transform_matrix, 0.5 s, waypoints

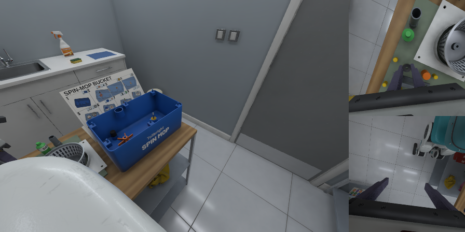R 301 -300 322, 0 0 -100, 0 100 0, 128. L -15 759 59, 0 0 -100, 45 -89 0, 27. Base. Head 34 40. Camera 140 48 568, 63 43 -65, 56 -83 0
right matrix: -1.000 0.000 0.000 0.301 0.000 1.000 -0.002 -0.300 0.000 -0.002 -1.000 0.322; gripper: 0.128
left matrix: 0.891 0.455 0.001 -0.015 0.455 -0.891 0.002 0.759 0.002 -0.002 -1.000 0.059; gripper: 0.027
base: 0.000 0.000 0.000
head: 0.599 0.701

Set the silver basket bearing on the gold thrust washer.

right matrix: -1.000 0.000 -0.001 0.301 0.000 1.000 -0.002 -0.301 0.001 -0.002 -1.000 0.322
left matrix: 0.891 0.454 0.001 0.120 0.454 -0.891 -0.001 0.688 0.000 0.001 -1.000 0.160; gripper: 0.022
